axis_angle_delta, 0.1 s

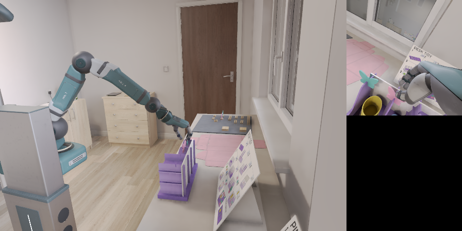R 337 -543 225, 29 -4 -96, 9 -99 7, 15, tips 15 32 124, 21 62 125, 4 62 125. Base. Camera -738 -912 669, 90 35 -28, 35 -94 -5

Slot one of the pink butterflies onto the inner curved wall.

position: 0.0 0.0 -0.2; rotation: -0.37 0.63 0.68 0.8; gripper: 1.5; thumb: 0.0 0.0 0.0; index: 0.0 0.0 0.0; middle: 0.0 0.1 0.0
base: 0.0 0.0 0.0
